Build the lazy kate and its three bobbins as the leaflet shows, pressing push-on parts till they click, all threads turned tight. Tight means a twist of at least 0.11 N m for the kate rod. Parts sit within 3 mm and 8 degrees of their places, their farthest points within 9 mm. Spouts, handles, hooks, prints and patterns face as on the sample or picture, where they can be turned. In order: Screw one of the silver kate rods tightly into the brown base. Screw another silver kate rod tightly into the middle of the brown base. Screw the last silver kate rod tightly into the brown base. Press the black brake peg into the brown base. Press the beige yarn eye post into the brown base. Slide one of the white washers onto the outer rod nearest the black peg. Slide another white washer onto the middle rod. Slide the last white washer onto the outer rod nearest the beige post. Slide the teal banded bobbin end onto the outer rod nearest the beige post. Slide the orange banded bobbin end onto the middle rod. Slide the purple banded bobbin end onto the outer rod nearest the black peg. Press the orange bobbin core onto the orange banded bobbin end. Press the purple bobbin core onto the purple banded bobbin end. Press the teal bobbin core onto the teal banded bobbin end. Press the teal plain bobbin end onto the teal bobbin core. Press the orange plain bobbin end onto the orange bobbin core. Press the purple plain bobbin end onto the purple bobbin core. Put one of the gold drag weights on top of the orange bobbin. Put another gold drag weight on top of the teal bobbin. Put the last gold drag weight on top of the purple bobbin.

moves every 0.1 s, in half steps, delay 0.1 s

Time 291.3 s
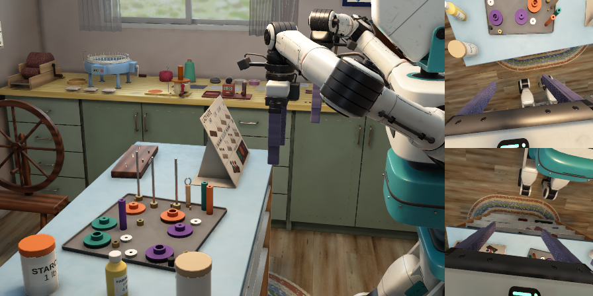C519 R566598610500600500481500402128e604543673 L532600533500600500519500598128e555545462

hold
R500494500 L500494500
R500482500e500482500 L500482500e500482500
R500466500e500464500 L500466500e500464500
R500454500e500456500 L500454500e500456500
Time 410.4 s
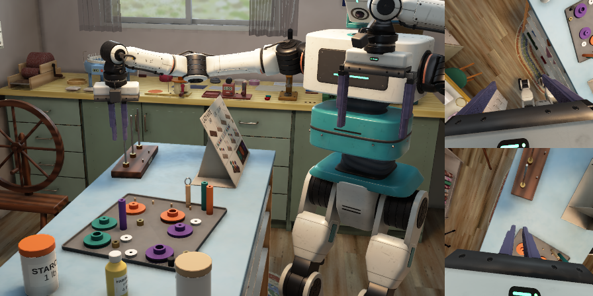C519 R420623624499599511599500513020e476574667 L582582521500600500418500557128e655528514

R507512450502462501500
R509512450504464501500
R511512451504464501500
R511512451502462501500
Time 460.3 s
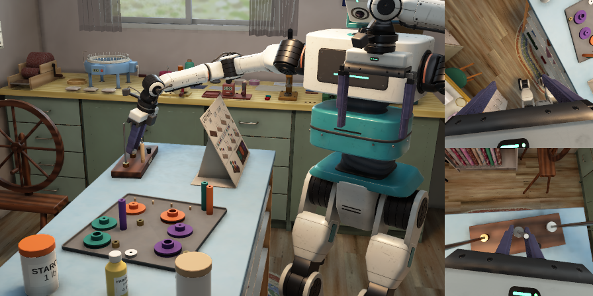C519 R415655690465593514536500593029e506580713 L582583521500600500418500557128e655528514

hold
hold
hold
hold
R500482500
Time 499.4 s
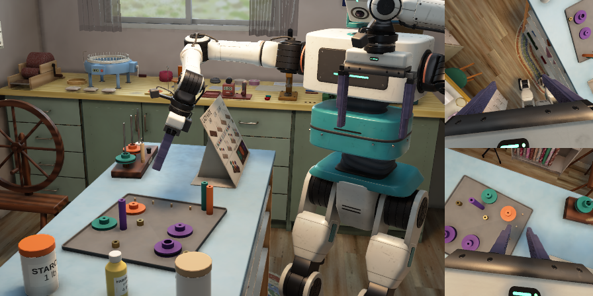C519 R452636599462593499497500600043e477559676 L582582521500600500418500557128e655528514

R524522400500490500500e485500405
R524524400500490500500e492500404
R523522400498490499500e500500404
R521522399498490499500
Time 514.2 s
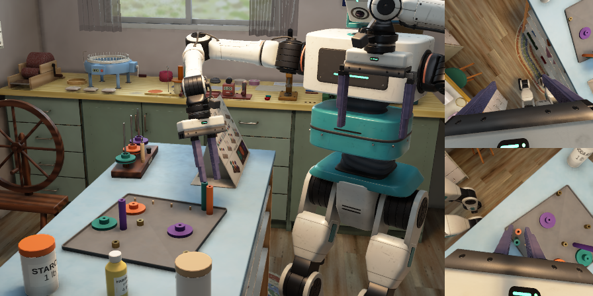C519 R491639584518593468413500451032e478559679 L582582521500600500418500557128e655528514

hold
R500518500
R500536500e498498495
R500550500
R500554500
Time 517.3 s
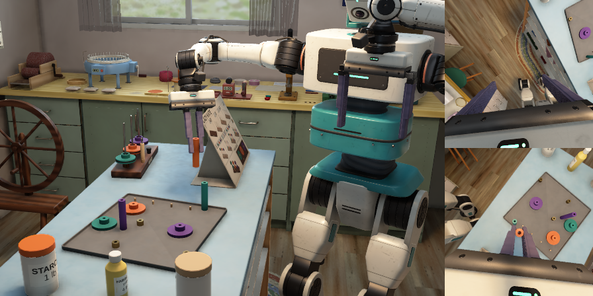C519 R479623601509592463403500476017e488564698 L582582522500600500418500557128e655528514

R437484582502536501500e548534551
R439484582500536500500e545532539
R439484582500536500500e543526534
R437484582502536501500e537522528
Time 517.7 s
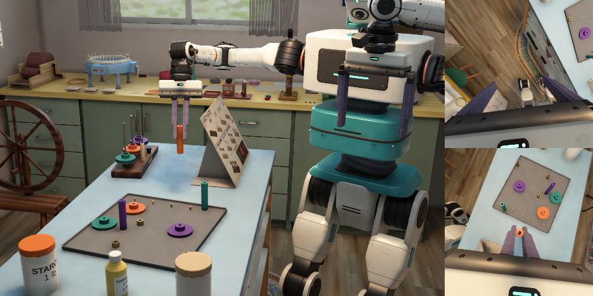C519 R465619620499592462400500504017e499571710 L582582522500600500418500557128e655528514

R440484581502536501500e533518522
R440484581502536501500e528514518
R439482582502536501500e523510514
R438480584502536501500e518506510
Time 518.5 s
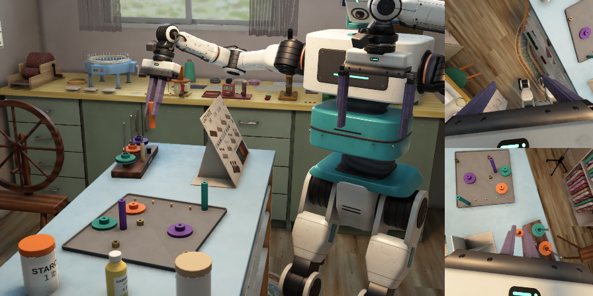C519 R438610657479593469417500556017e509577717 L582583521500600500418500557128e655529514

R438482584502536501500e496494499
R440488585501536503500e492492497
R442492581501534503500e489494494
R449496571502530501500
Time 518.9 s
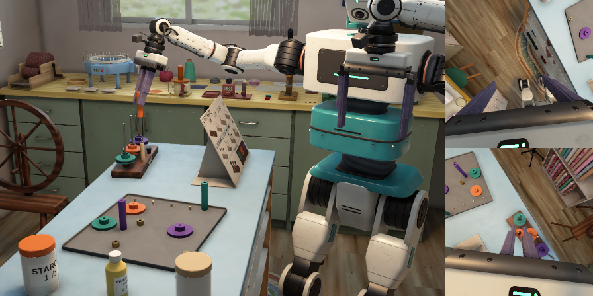C519 R425606676472593476436500577017e508575716 L582583521500600500418500557128e655529514

R459500557502524501500
R470500538501518503500
R481500525501512503500
R490500516500506500500
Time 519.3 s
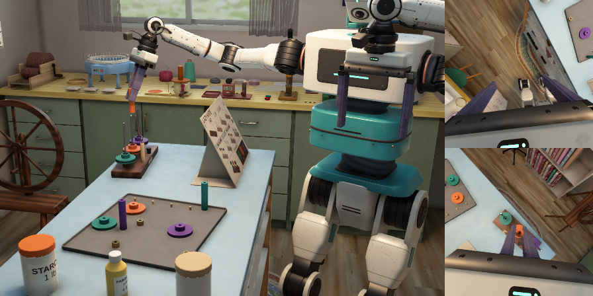C519 R417606687468593482450500586017e506573715 L582583521500600500418500557128e655528514

R493500508500504500500
hold
hold
hold
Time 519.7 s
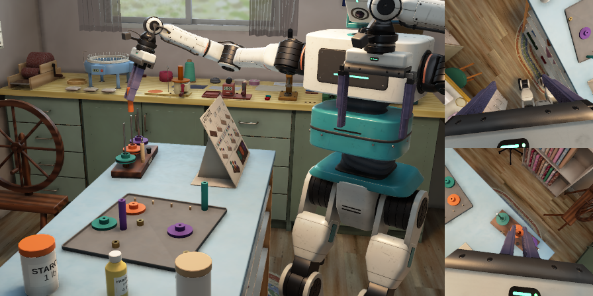C519 R415606689467593483452500588017e505572715 L582583521500600500418500557128e655528514

hold
hold
R499510502
R499522502
R500528500
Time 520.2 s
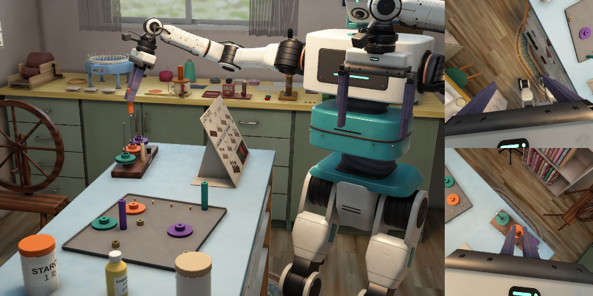C519 R415608689467593483452499588017e506573715 L582583521500600500418500557128e655528514

R500534500
R501550503e509518503
R501568503
R499578502502500501500
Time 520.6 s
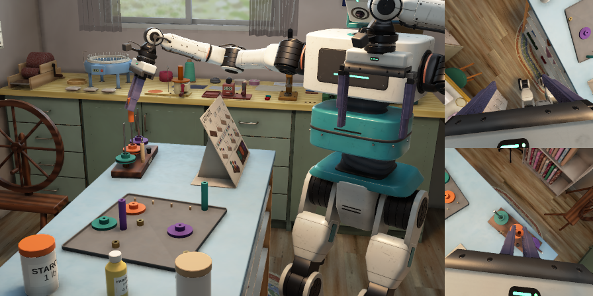C519 R415617689467593482452500588017e508575716 L582582521500600500418500557128e655528514

R501578504
R501568504e508514503
R500554506e504516499
R500536506
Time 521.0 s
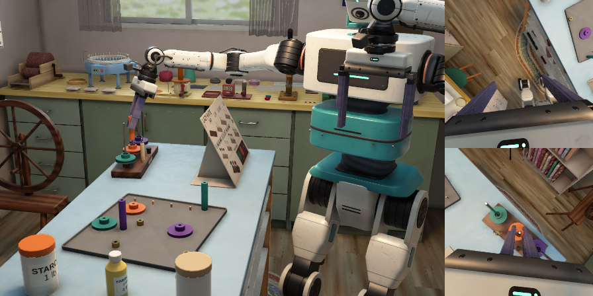C519 R415634689467593482452500588017e511578717 L582583521500600500418500557128e655528514

R501524504
R501522504
R501524504
R502532505
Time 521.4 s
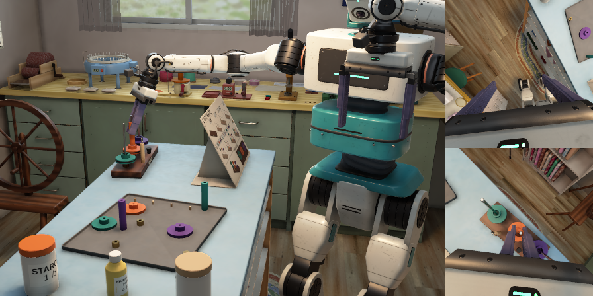C519 R415637689466593483452499588017e511579717 L582582521500600500418500557128e655528514

R504542506501500496500
R507550505500500494500
R509558503
R509564503
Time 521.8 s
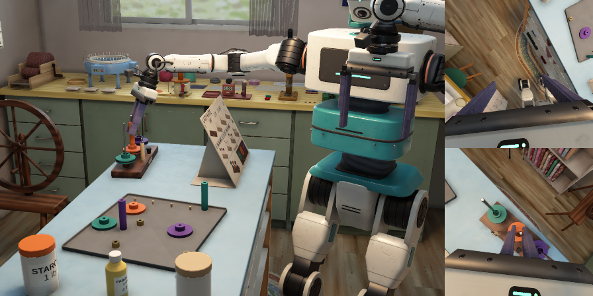C519 R415637689466593483452498588017e510578717 L583583521499600500418499557128e655528514

R511566504
R493512502501500498500 L489500502
L489500502
hold
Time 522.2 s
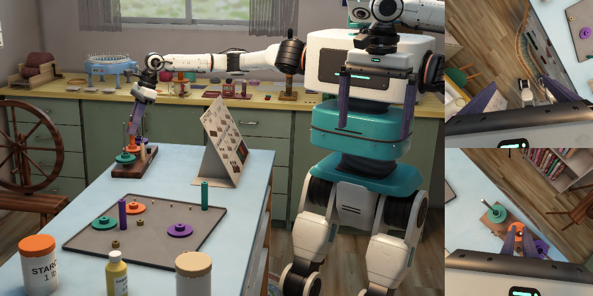C519 R415637689468593483452499588017e510578717 L582583521500600500418500557128e655529514

R494512500
hold
hold
R494510500499500502500
R496508501
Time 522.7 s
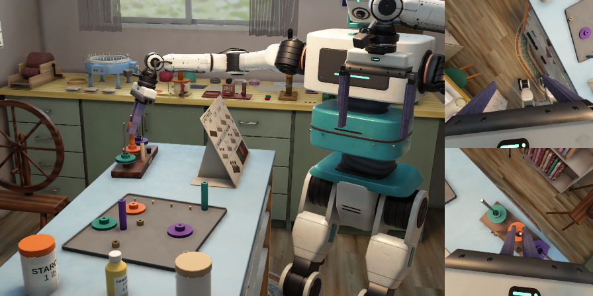C519 R415637689467593483452499588017e510578717 L582583521500600500418500557128e655528514

R496506501
R497504501
R497502501
R500500500
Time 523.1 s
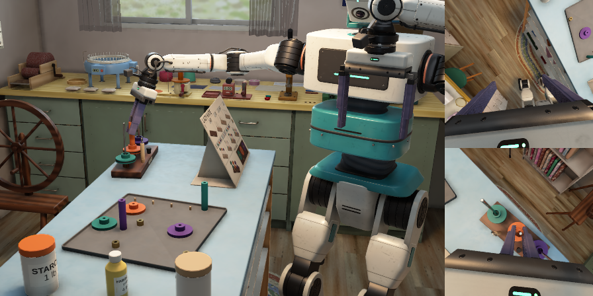C519 R415637689467593483452499588017e511578717 L582583521500600500418500557128e655528514

R498502499
R499504497498500499500
hold
R499506496498500499500
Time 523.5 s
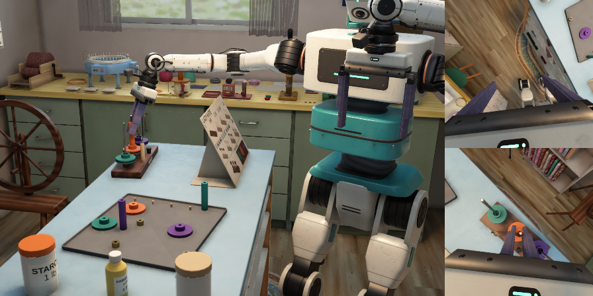C519 R415637689467593483452499588017e511578717 L582583521500600500418500557128e655528514

hold
R502506501
R503500503501500498500
R502498505
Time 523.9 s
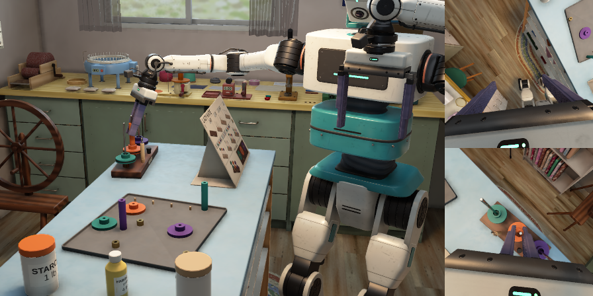C519 R415638689467593482452500588017e511578717 L582583522500600500418500557128e655528514

R501500503503500499500
R497500501502500501500
R495500502499500502500
R495500502
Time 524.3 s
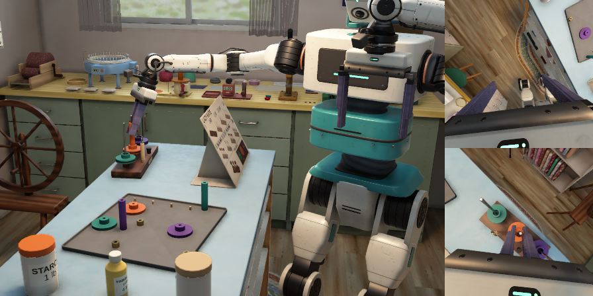C519 R415638689467593483452499588017e511578717 L582583521500600500418500557128e655528514

R496500499
R501500498
R503500497500500500500
R505500498499500497500
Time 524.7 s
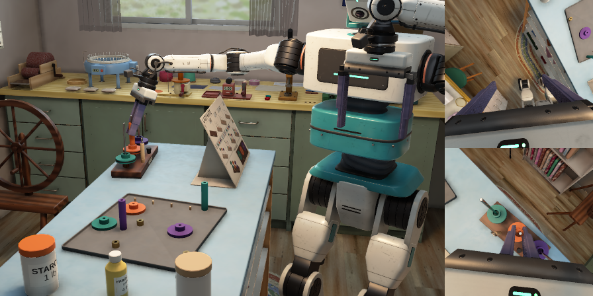C519 R415638689467593482452500588017e511578717 L582583521500600500418500557128e655528514

R503500499e499506497
R499500502502500501500
R498500506
R498500506502500501500
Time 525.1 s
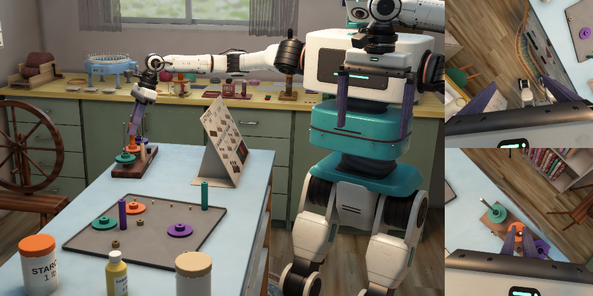C519 R415638689467593483452499588017e511578717 L582583521500600500418500557128e655528514

R499504504
R501512504
R502520505503500499500
R503524503
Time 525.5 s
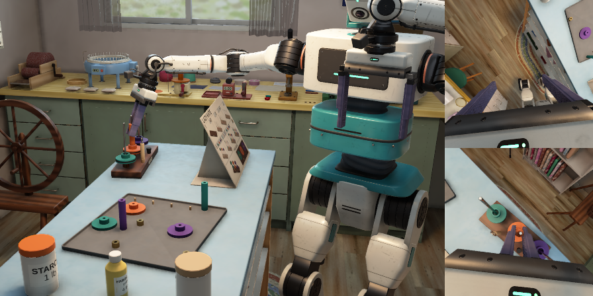C519 R415639689467593483452499588017e511578717 L582583521500600500418500557128e655528514

R505524504501500496500
R506530502
R508536503
R508540503
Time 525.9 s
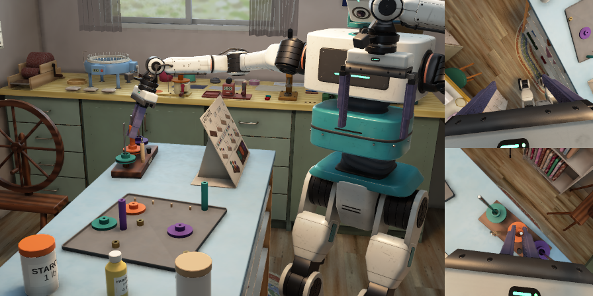C519 R415640689467593482452499588017e511578717 L582583521500600500418500557128e655528514

R509544503
hold
hold
R508544503500514494500e504512499
R508542503500528494500e506512500
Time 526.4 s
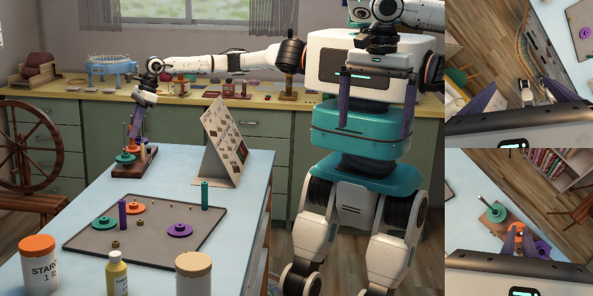C519 R415640689467593483452499588017e510578717 L582583521500600500418500557128e655528514

R505532504499528496500
R504522506501520496500
R502514505501512498500
R500508506501508498500
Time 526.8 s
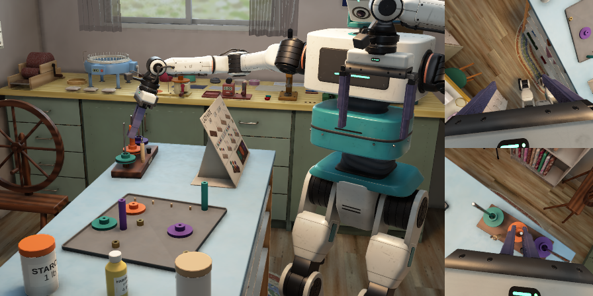C519 R415640689464593488468499595017e512579718 L582583521500600500418500557128e655528514

R500504506
R500502506501502498515
R500500506502500501500 L497500501
hold
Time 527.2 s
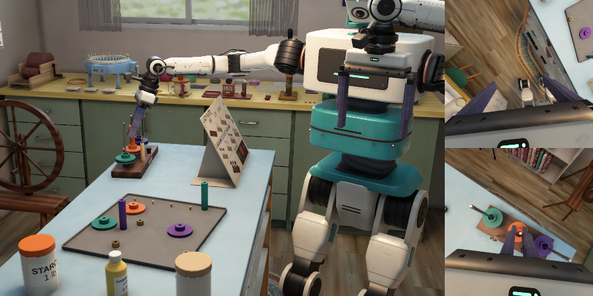C519 R415640690464593489471500596017e512578718 L582583521500600500418500557128e655528514

hold
hold
R499500497 L503500499
hold
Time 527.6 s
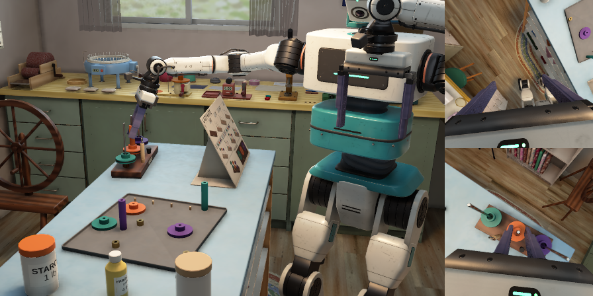C519 R415640691464593490471499596032e512578718 L581583522500600500418500557128e655528514

hold
hold
R500484500
R500462500
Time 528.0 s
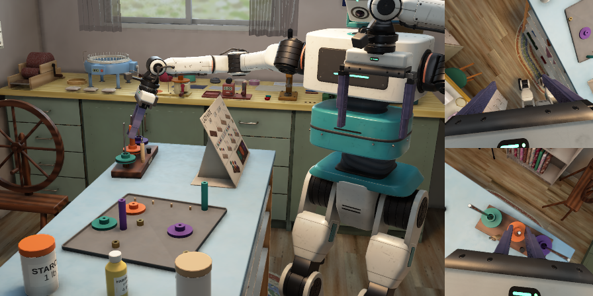C519 R415640690464593490471499596032e512578718 L582583521500600500418500557128e655528514

R501436498e496496499
R501416496
R503410480
R505418457
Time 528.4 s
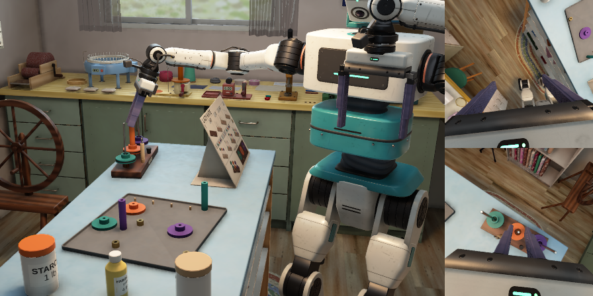C519 R415627690464593490471499596032e511576718 L582583521500600500418500557128e655528514

R508444429e472488484
R512474407
R511494398500502500500
R513504398
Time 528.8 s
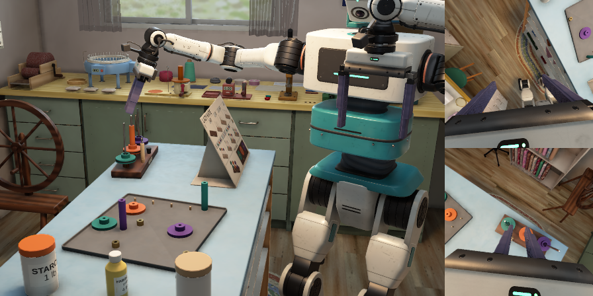C519 R417614675464593490471499596032e506573715 L582583521500600500418500557128e655528514

R513510398498502499500
R513516396
R513520398
R513520398
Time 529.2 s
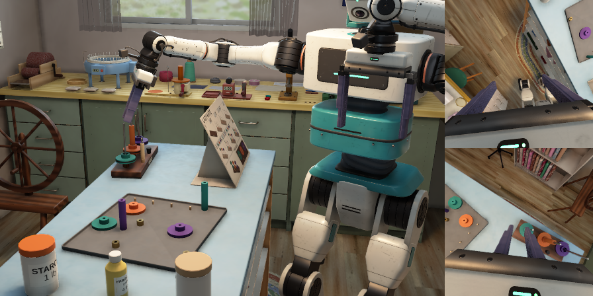C519 R420616652464593491473499596032e498568709 L582583521500600500418500557128e655528514

R513524398
R512526400498502499500
R512528400
R514528401
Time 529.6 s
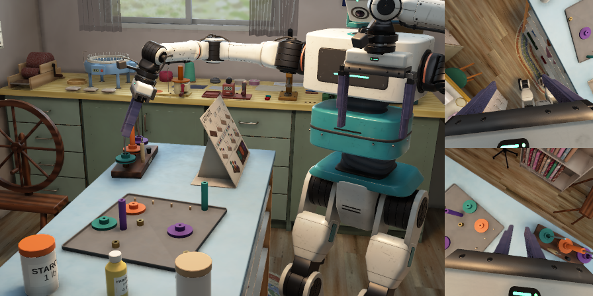C519 R423621629464593491474500596032e488563698 L582583521500600500418500557128e655528514

R514526401500500500500
R512526400e464478422
R512526400e468480417
R512524400497502501500e472484410 L500502500
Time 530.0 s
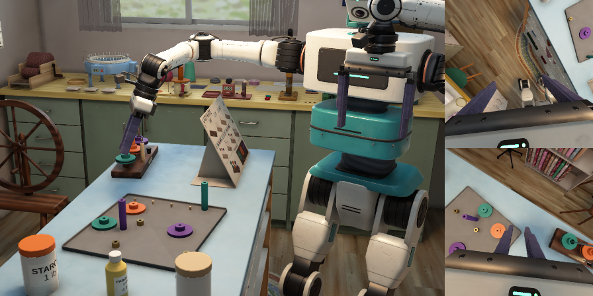C519 R426628607464593491474499597032e479559682 L582582521500600500418500557128e655528514

R512524400
R512522400
R514526401
R513526403
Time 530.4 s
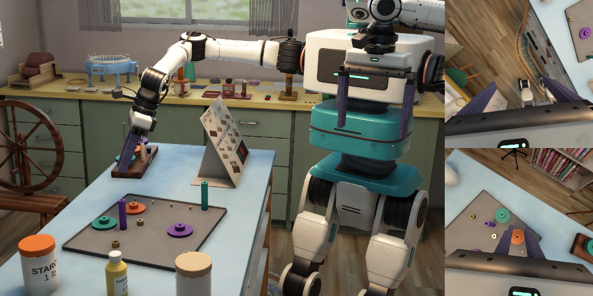C519 R428633584464593491475500597032e474556661 L582583521500600500418500557128e655528514

R512520413
R508516429
R507512451500502500500
R504508470
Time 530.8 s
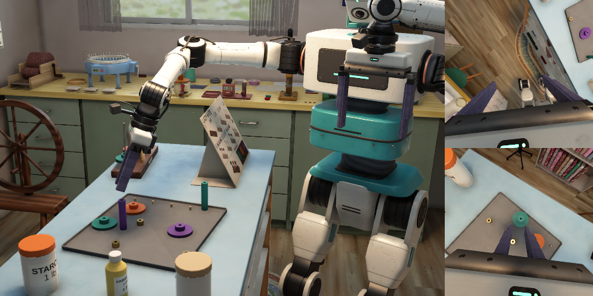C519 R431638565464593491475500597032e474558642 L582583521500600500418500557128e655528514

R502504484
R500502489
hold
hold
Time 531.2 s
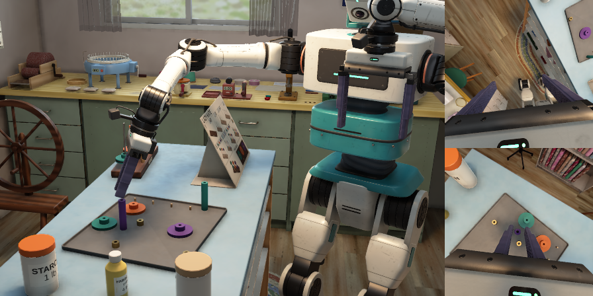C519 R432639560464593492476500597032e475559636 L582583521500600500418500557128e655528514

hold
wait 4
R499500502
hold
hold
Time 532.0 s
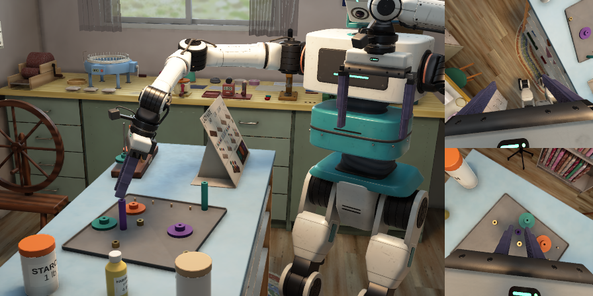C519 R431639560464593491476500597032e475559637 L582583521500600500418500557128e655528514

hold
R500516500
R500534500
R500550500
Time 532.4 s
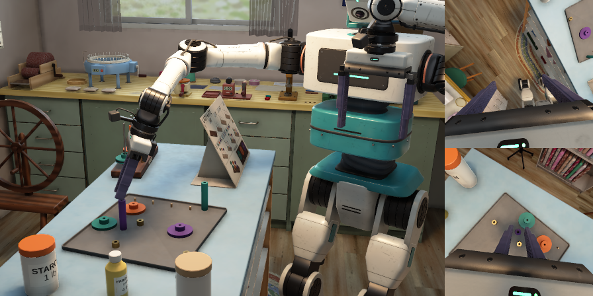C519 R431642560464593491476500597032e475559636 L582583521500600500418500557128e655528514

R499556502
R502546501
R502530501
R500518500e503498499
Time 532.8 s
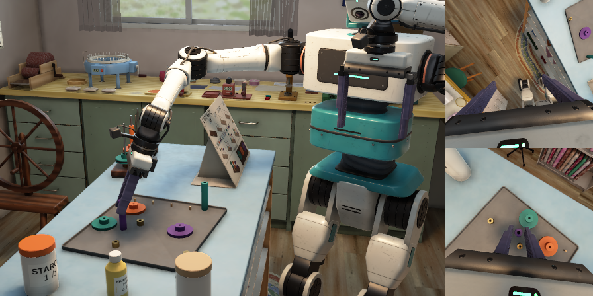C519 R432652560464593491476500597032e476564635 L582583521500600500418500557128e655528514

R500512500e501500496
Re499500502
hold
R500498500498500499468
